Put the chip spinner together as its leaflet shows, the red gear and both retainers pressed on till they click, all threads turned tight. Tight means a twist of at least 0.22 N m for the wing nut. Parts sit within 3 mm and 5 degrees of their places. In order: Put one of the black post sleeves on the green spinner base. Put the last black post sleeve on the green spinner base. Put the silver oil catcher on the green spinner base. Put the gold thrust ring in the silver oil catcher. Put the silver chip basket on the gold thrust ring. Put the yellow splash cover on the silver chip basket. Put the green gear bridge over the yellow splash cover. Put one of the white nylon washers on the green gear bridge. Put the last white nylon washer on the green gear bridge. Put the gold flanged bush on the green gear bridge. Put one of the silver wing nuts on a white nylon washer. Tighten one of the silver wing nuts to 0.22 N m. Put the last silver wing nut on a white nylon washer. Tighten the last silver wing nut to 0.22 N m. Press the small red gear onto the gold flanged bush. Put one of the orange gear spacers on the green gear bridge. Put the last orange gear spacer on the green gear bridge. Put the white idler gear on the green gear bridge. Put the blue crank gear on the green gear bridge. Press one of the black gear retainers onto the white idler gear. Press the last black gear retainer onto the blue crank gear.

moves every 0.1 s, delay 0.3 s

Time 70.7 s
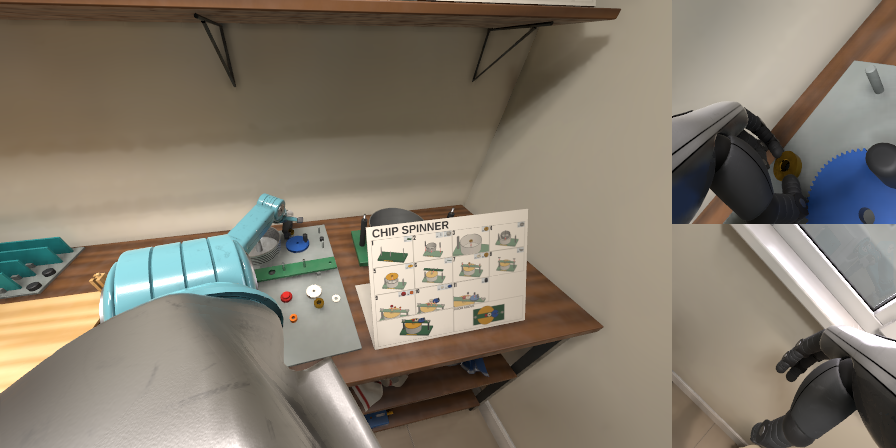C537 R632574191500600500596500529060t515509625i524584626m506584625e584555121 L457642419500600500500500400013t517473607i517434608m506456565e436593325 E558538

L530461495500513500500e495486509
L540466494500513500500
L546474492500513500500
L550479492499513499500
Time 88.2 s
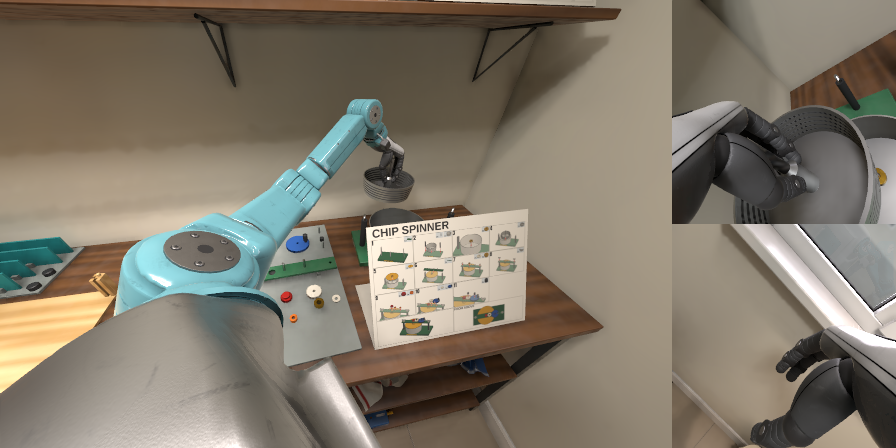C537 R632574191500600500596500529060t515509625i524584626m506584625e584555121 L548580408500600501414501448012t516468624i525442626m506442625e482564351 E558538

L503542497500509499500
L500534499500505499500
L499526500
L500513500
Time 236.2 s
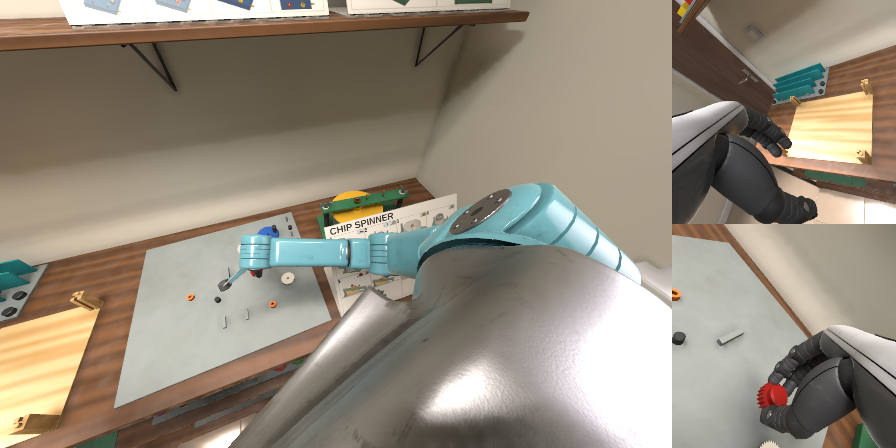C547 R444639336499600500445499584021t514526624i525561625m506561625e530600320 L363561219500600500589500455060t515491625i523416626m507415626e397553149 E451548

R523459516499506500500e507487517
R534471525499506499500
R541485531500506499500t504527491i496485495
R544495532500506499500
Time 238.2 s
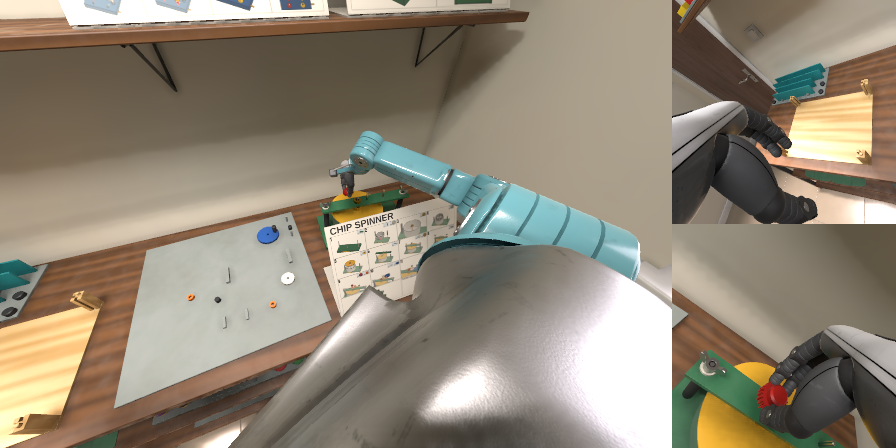C547 R516621400500600499482501598021t515526624i524562626m506561625e579575332 L363561219500600500589500455060t515491625i523416626m507415626e397553149 E451548

R507512506
hold
hold
hold
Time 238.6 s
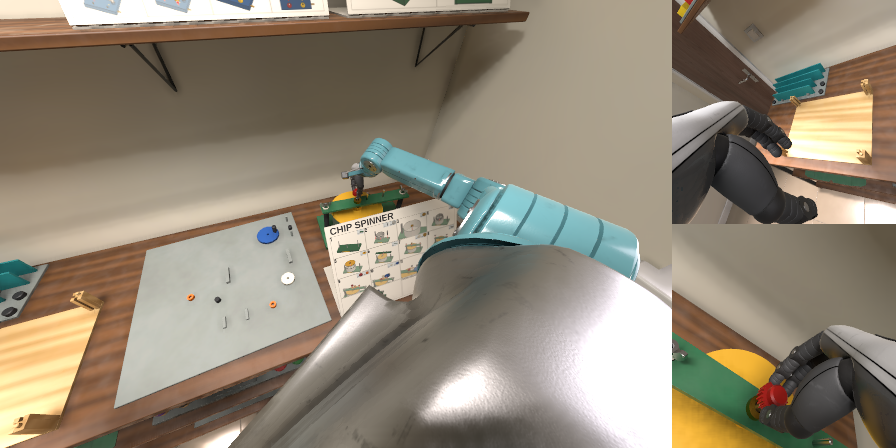C547 R522628406500600500485500599021t515526624i524562626m506561625e578576331 L363561219500600500589500455060t515491625i523416626m507415626e397553149 E451548

hold
R500502500t502527491i498484494
R500504500
R500506500
R500507500
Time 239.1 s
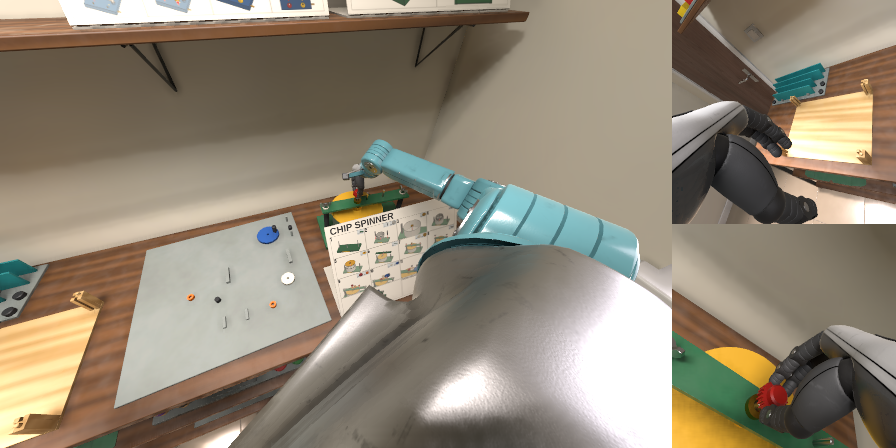C547 R522628406500600500485500599021t515526624i524562626m506561625e578576331 L363561219500600500589500455060t515491625i523416626m507415626e397553149 E451548

R500507500
R500506500
R500505500
R500505500
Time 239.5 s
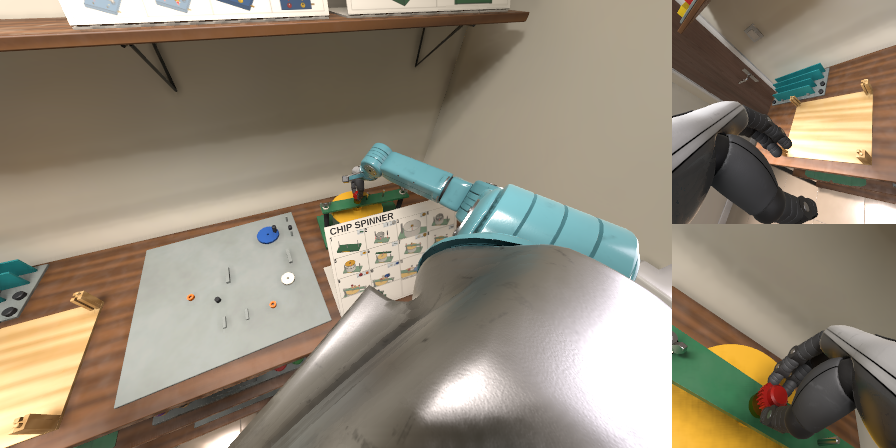C547 R522631406500600500485500599021t514526624i525561626m506561625e578578330 L363561219500600500589500455060t515491625i523416626m507415626e397553149 E451548

hold
hold
hold
R500503500t505535486i495481491m500483492
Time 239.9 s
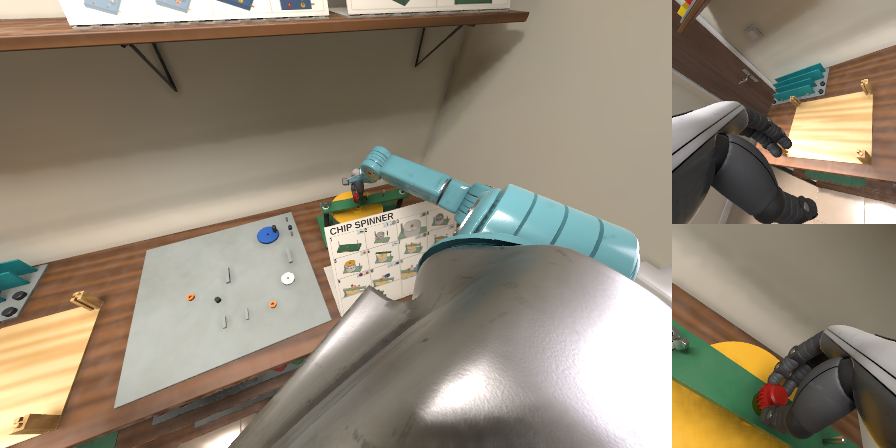C547 R522633406500600500485500599021t514526624i525561626m506561625e577579330 L363561219500600500589500455060t515491625i523416626m507415626e397553149 E451548

R500506500t506537485i495480491m499482491
R500507500
R500509499
R501512499
R501516499
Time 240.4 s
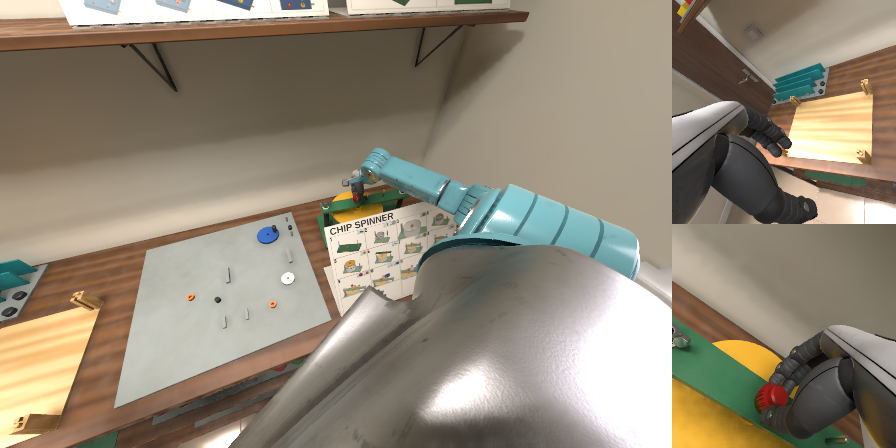C547 R522634406500600500485500599021t514526624i523561625m505561625e577579330 L363561219500600500589500455060t515491625i523416626m507415626e397553149 E451548

R501517499
R501516499t505539484i498482493
hold
hold
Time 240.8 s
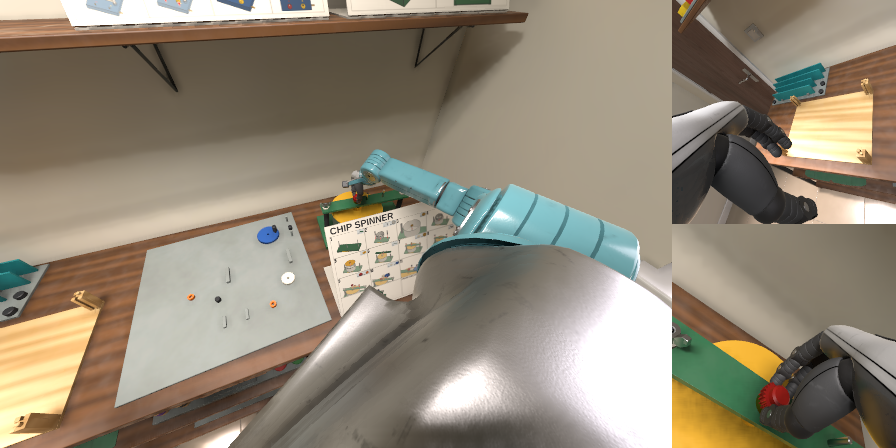C547 R522635407499600501484499599020t515525625i522561625m503559624e576580330 L363561219500600500589500455060t515491625i523416626m507415626e397553149 E451548

R502508498
R502502498
R501497499
R500493499
R500490499
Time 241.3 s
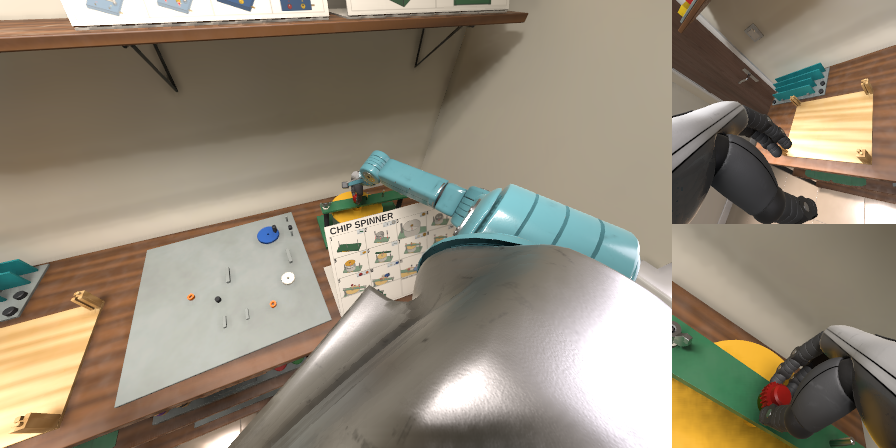C547 R522635407500600501484499599020t515526625i522561625m503559624e577580330 L363561219500600500589500455060t515491625i523416626m507415626e397553149 E451548

R500488500
R500492500
hold
hold
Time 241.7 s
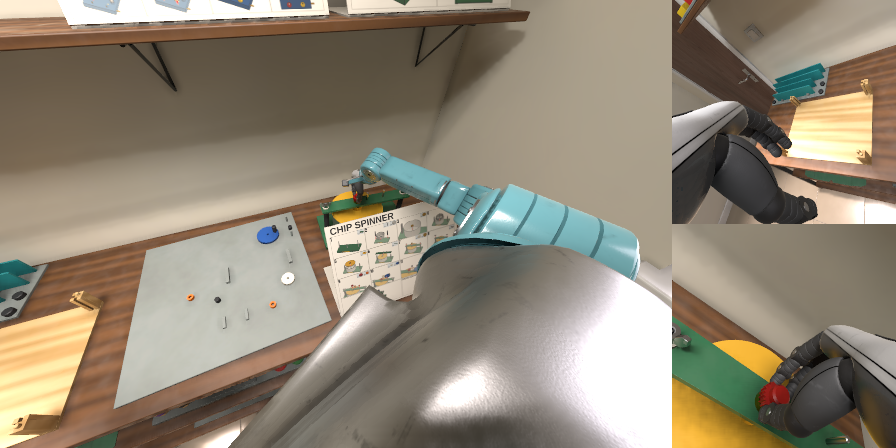C547 R522633406500600500485500599020t516526625i522562625m503560624e578578330 L363561219500600500589500455060t515491625i523416626m507415626e397553148 E451548

hold
R500503500
R500508500t502538484i498480492
R500509499
R500505499t501529490i499485495m502486494
